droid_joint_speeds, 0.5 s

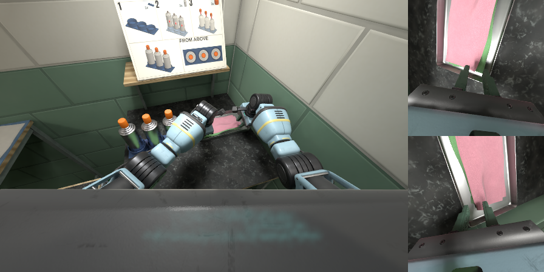R joints 53 5 -14 53 22 -78 81, 635 -200 70, 32 19 -93, 90 25 36, 30. L joints 54 -11 -39 53 8 -79 143, 582 -7 70, 37 0 -93, -90 -25 -36, 30. Torso joints 519. Base. Camera 84 0 638, 63 0 -78, 0 -100 0

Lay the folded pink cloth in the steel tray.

[0.04, 0.02, 0.06, 0.40, 0.01, -0.18, 0.07, 0.72, 0.09, 0.05, 0.00, 0.38, -0.10, -0.27, 0.00, 0.73, 0.000, 0.000, 0.000, 0.000]
